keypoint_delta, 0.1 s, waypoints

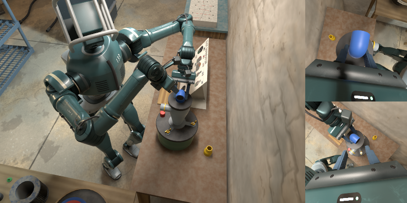R 67 685 620, 41 85 34, 63 0 -78, 54. L 126 833 691, -11 85 -52, -98 1 21, 45. Base. Camera 1198, -1 78 62, 100 1 0

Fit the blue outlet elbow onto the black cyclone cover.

R499501500501500501500500500 L501498500478500506518500494 B501500501
